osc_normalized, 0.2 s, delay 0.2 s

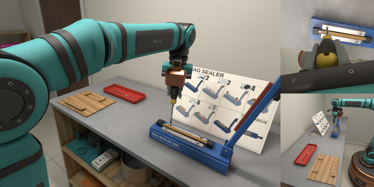R 609 -187 225, 0 0 -100, 11 -99 0, 33. Base. Camera -42 -281 518, 85 32 -42, 36 -93 2

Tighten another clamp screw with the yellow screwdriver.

[0.000, -0.001, -0.003, -0.002, -0.002, 0.641, 0.58, 0.000, 0.000, 0.000]
